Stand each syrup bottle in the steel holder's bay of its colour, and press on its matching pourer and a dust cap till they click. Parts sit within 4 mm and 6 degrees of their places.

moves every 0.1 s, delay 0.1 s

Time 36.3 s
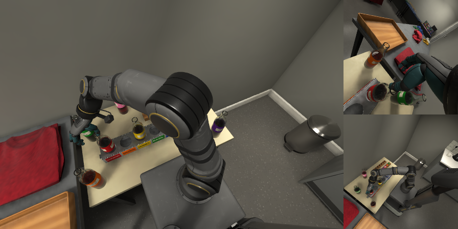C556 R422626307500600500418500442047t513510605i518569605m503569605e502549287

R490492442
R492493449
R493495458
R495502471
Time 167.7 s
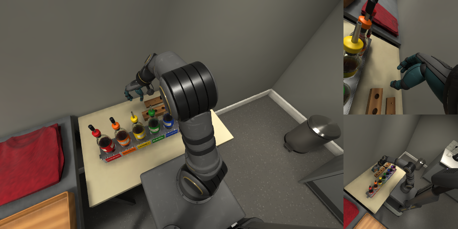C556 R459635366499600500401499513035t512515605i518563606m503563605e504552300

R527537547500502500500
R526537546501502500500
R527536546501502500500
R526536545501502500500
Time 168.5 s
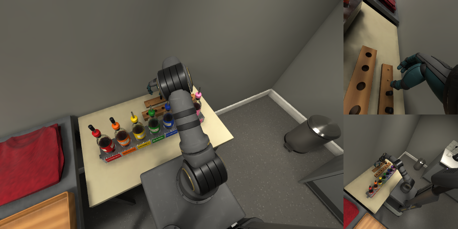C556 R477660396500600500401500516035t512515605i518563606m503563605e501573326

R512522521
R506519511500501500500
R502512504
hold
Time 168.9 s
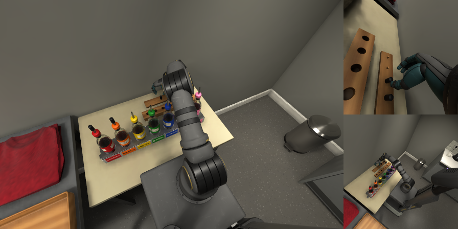C556 R481668403500600499401500517035t512515605i518563606m503563605e504584334

hold
hold
R503499499
R505499498
R505499498
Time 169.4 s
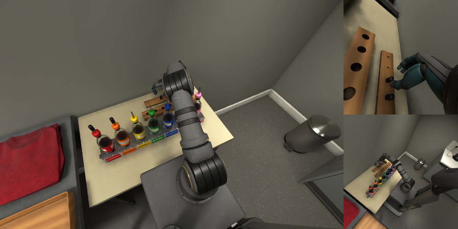C556 R481668403500600500401500517035t512515605i518563606m503563605e504584334

R503499498
hold
hold
hold
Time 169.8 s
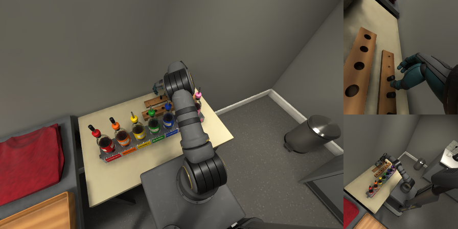C556 R482668403500600500401500517035t512515605i518563606m503563605e505583334

R499506502t501505500i500496500m500497500e497507502
R499513503t501507500i500494500m500494500e497511504
R499518503t500507500i500494500e498514505
R500517502t500507500i500494500m500494500e500511505
R500513501t500506500i500494500m500494500
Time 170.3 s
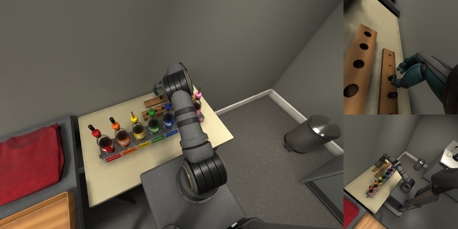C556 R482672404500600500401500517023t513522605i518557606m503558606e504587335

R500509500t500506500i500494500m500494500
Rt500507500i500493500m500494500
Rt500507499i500493499m500494499
Rt500502499i499498499m500494499
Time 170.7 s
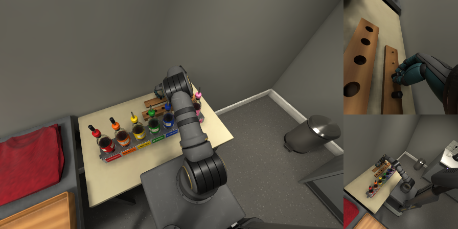C556 R482676404500600500401500517010t513528605i518550606m503550606e504589336

Rm500495500
Rm500495500
Rt501504499i500498499m501500500
Rt501509498i500495499m501500499
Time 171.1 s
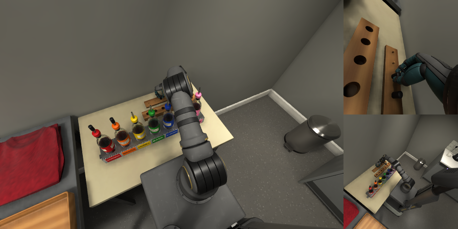C556 R482676404500600500401500517007t512528605i517550605m503545606e504589336

Rt501513496i500492498m501499498
Rt501511497
R500499500m500497499
R500493500t501510497i499492497
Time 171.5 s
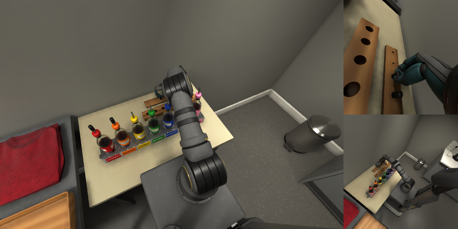C556 R482676404500600500401500517006t512530605i518550606m504546605e504589336

R500486500
R500476500
R500467498t502511497
R498458493t502511496i499491497
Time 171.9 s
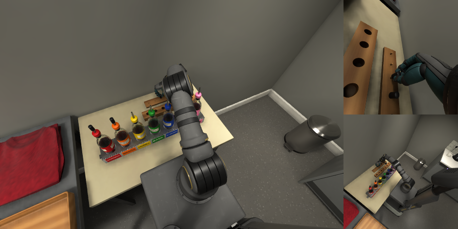C556 R482670404499600500401500517005t512530605i518550606m504545605e504584334

R496452485
R492451474
R489454464e494456463
R486458456e495456457
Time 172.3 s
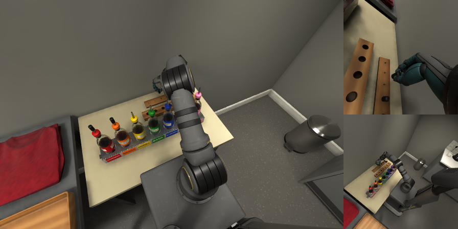C556 R480656399499600500402499517005t512530604i518550606m504545605e503574328

R485462451
R485464449
R485465449
R485465449
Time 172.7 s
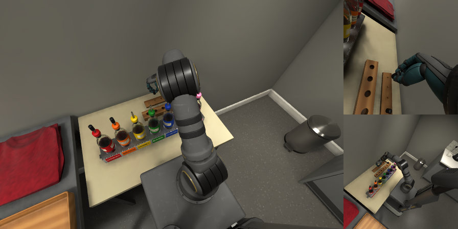C556 R475641383499600500402499517005t512530604i518550606m504545605e503558312

R484464450
R485464450
R484464450
R485465450
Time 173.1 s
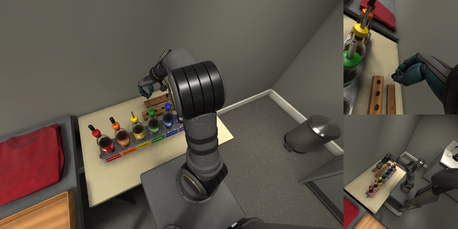C556 R469627362499600500402499517005t512530604i518550606m504545605e514547290

R484465450
R485467452
R486469456
R489474462
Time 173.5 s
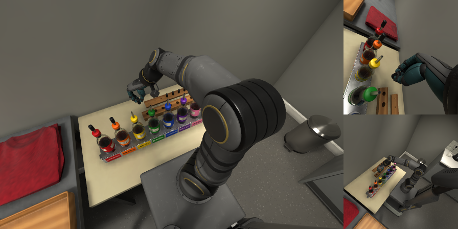C556 R464616346499600500402499517005t512530604i518550606m504545605e525545279

R491480469
R494493481
R497504491
R499508498
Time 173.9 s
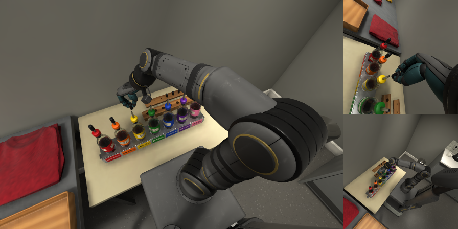C556 R460609334499600500401499517005t512530604i518550606m504545605e533546272

hold
hold
hold
R499502502
R498504502
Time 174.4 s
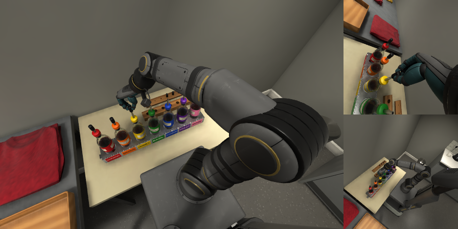C556 R460611334499600500401500517005t512530604i518550606m504545605e533546272

R498505502
R500504501
R500504501
R501505501
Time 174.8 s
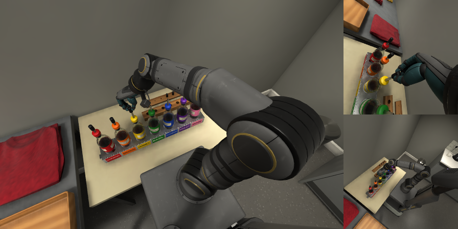C556 R460613334500600500401500517005t512530604i518550606m504545605e532546273

R500507501
R500508501
hold
hold
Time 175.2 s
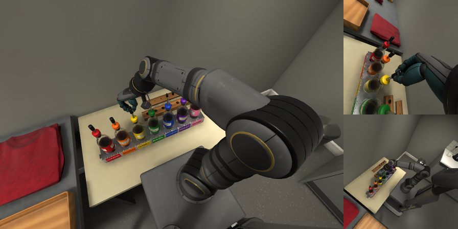C556 R459615334500600500401500517005t512530604i518550606m504545605e532546273

hold
Rt503510497i500490496m500497498
hold
R501501501t502508498i500493498m500498499
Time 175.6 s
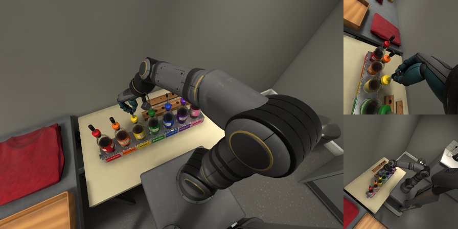C556 R459615334499600500401500517005t513530604i518550606m503545604e531546273

R501505501t500503499i499498499m500500501
R500509501t499500500i499501500m500502501
R500509501t500499500i499501500m500502501
Rt500498500i499502500m500503500
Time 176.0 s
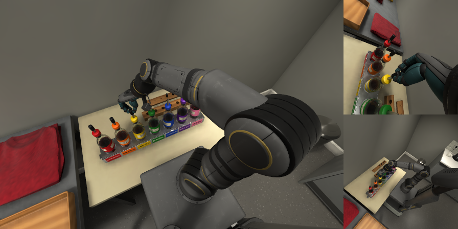C556 R459617334499600500401500517007t512529605i518551606m503546605e531546274

Rt500498500i500502500m500503500
R500498500t500494500i500505500m500509500
R500493501t500493500i500506500m500510500
R500489501i500504500
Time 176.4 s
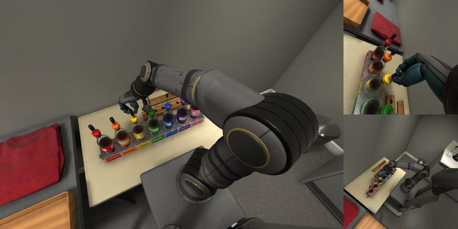C556 R459618334500600500401500517016t512525605i518555606m503552605e531546274

R497487502
R492488502t501499500
R488493502
R486498503
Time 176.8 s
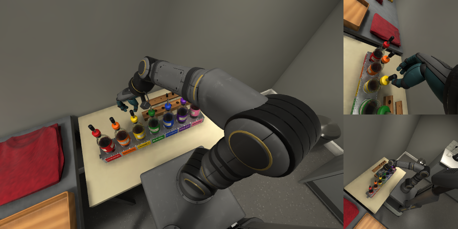C556 R458614334500600500401500517024t512521605i518558606m503557605e530545274

R490503502
R494506502
R499509501
R500512501
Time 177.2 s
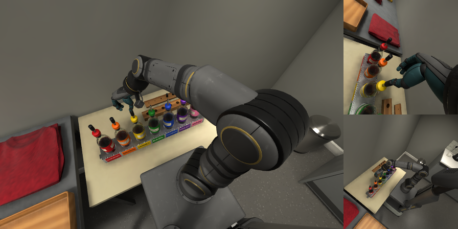C556 R454614335500600500401500517025t513520605i518558606m503558605e528545275

R500515501
R500518501
R499518501t499501500
hold
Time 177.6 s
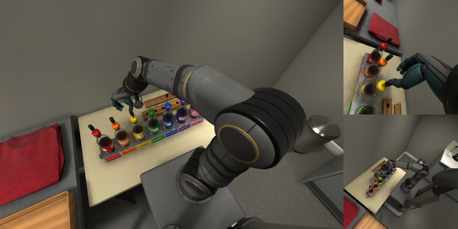C556 R454615335500600500402500517024t514521604i518558606m503558605e527545276

R498501502500500500500t498499501m500501500
hold
Rt498495502
Rt498497501
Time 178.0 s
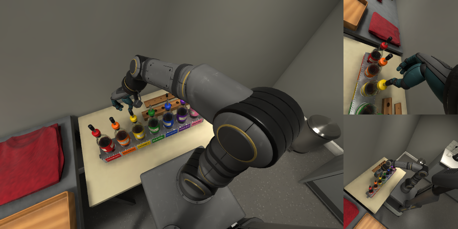C556 R454614335501600500402501518025t513521604i518558606m503558605e528545276

hold
Rt499500501
hold
R502499503t499497500i500505499m500504500
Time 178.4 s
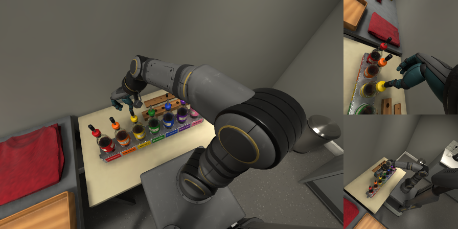C556 R454614335500600500402500518027t512518605i518558606m503558605e528545276

R503492505t499495500
R506490512i500504500
R511501522t501499499m500502500
R517518533500501500500
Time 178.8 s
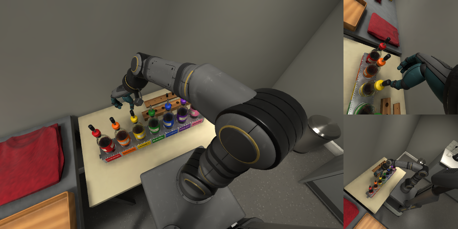C556 R455612336500600500402500518035t511515605i518562605m503562605e528545276

R521531542
R523535546500502500500
R524536548
R524536548500502500500
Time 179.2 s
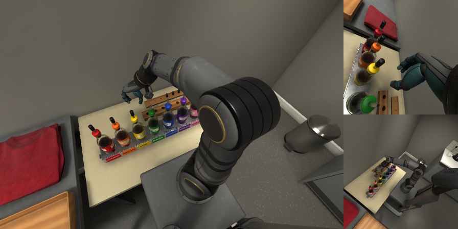C556 R461621349500600500402500519035t513515604i518563606m503563605e520545283

R524537548
R524537547500502501500
R524537548
R524537548501502500500
